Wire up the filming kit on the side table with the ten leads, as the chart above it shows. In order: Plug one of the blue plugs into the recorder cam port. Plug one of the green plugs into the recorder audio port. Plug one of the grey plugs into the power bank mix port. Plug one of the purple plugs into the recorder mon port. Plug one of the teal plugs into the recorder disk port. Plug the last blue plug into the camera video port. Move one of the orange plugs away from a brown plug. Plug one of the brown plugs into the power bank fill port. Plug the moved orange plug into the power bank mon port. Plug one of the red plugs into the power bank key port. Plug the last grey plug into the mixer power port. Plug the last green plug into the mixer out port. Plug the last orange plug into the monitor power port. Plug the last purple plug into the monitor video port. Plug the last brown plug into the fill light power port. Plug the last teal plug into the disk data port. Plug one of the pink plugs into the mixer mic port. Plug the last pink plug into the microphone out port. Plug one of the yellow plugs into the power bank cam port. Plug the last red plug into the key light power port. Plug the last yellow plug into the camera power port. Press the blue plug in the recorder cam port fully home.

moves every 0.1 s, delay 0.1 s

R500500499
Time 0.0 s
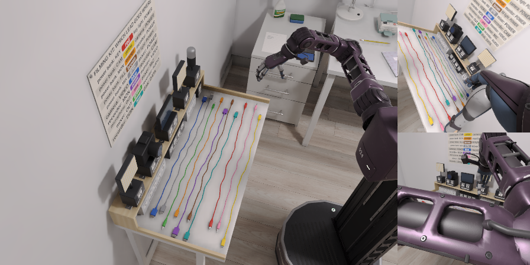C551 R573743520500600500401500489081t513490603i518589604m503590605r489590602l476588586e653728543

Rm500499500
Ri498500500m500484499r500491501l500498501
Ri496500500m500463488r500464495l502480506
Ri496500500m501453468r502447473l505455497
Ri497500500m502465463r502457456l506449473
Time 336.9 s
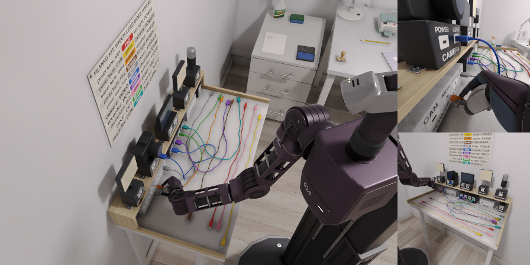C551 R465805428439576523533498594002t514529604i513549606m505538553r492536547l483532545e547751402

R499500500501500501500
R498500501
R498499500
R498499500
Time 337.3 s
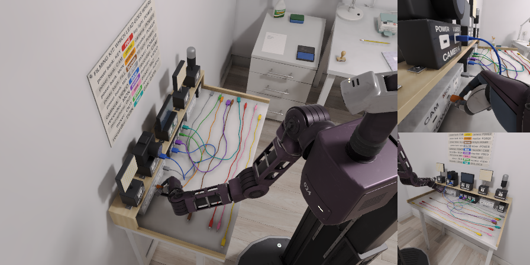C551 R465805428439575524533497594002t514529604i513549606m505538553r492536547l483532545e547751402

R497499500
hold
hold
hold
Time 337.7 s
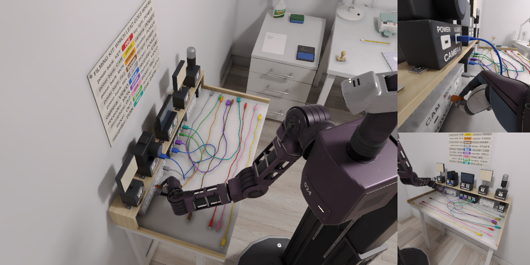C551 R464805428439575524533497594002t513529604i513549606m505538553r492536547l483532545e546750402

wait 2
Rt500505499i501494498m500499509r500498508l499501505
Rt500511497i502487496m500499507r500498506l499501503
R498499500499501500500t502519493i504480492m500500503r500499503l500501500
R498499500498503500500t503525489i505475487m500500497r500500498
R497499500498503501500t504527488i506473486
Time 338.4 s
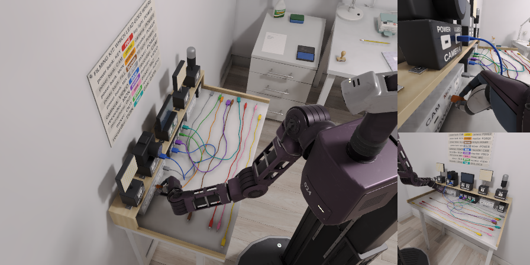C551 R464805429439576524534498594001t512529604i513549606m506537558r492534552l482533547e545750402

R497500499498503501500t505528487i506472485m500500497r500500498l500500498
R496500500r500500498
R496499500499502501500m500500498r500500498l500500498
R496499500m500500498r500501498l500501498
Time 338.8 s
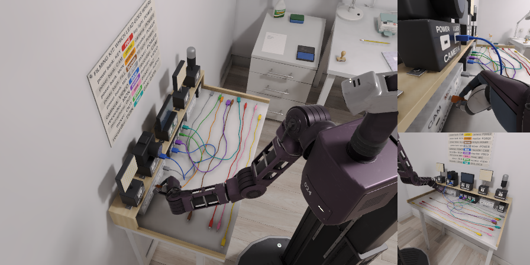C551 R464805429439576524537500593001t511529604i513548606m506537555r492534549l482533545e544749401

hold
hold
R496499499497503501500
R495499499494506502500t508527487m500501499r499501499l500501499
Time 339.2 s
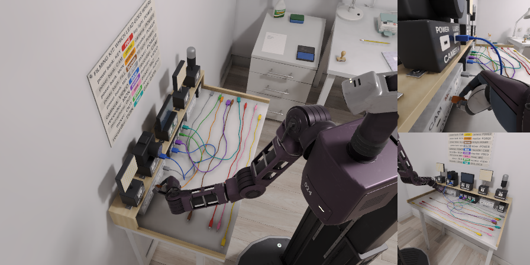C551 R463805429439576525539501592000t510530604i513548606m506537553r492535548l482534544e543749401

R495499500493507503500
R494500500494507503500
R494500500495506502500
R493499500496505502500t510527487r500501500
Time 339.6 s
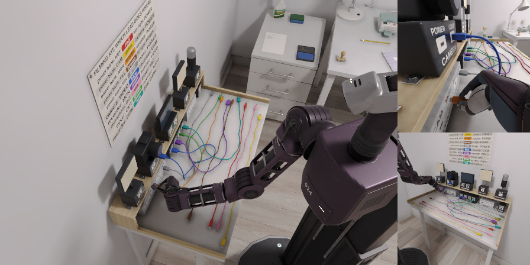C551 R463804429440576524547510587000t509531604i513549606m506538553r491536547l482535543e541748400

R494499500497503501500
R494500500
Rt512526488i506472485
hold
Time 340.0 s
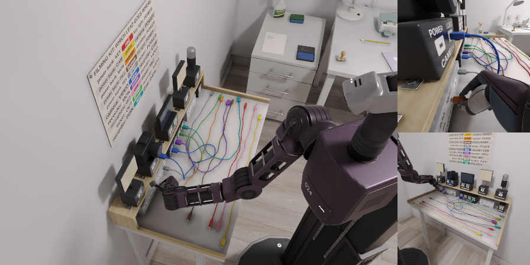C551 R463804429440577524551513585000t508531603i513549606m506538553r491536547l482535543e540748400

hold
R494500499502501500500t513525488
R494500499503502500500
R493500499504503500500
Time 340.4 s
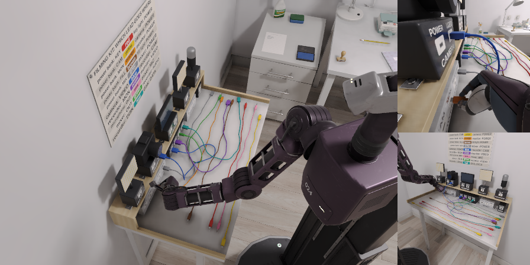C551 R463804429441577525552512585000t509531603i513550606m506538553r491536547l482535543e539747399

R493499499504503500500
R493499499503502500500t514525488
R493500500502501500500
R494501501501501500500
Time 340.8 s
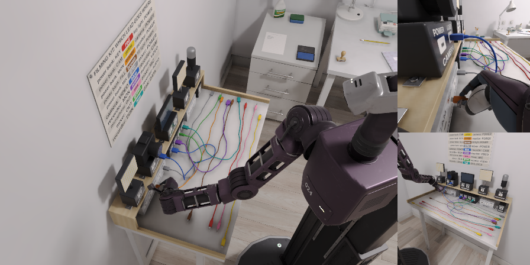C551 R462804428442576531554508584000t512531604i513550606m506538553r491536547l482535543e536745398

hold
Rt505526488i506472486
Rt499527487i506471485
R496500502
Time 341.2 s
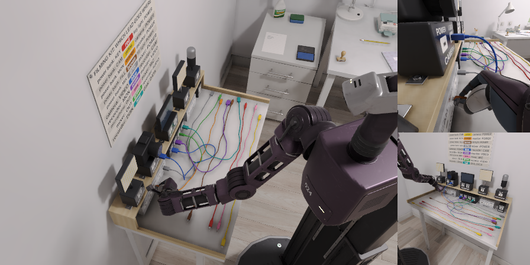C551 R462804428443576531555507583001t517530604i513549606m506538553r491536547l482535543e535745398

hold
hold
hold
hold
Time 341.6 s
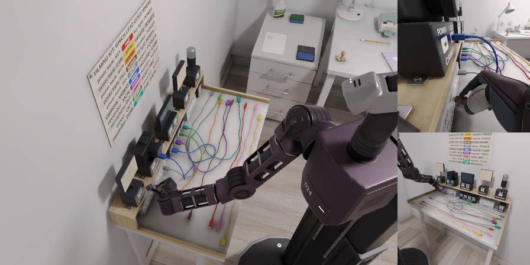C551 R461804428443576532555507583000t513531604i513550606m506538553r491536547l482535543e535745398

R499501501
R500501500t503524489i506471486
R501501500i506472486
R502500499t503523490i506473487
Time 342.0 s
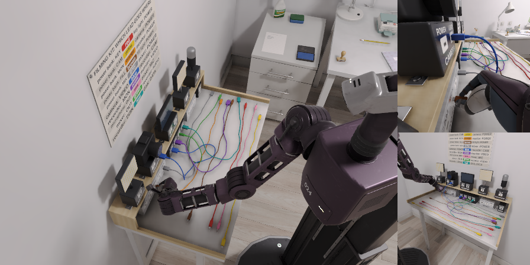C551 R462804428443576531555507583000t513531604i513550606m506538553r491536547l482535543e535745398

R503500499i505473487
R504500499t502522490i505474487
R503500499t501519492i504478490
Rt500512496i502485494
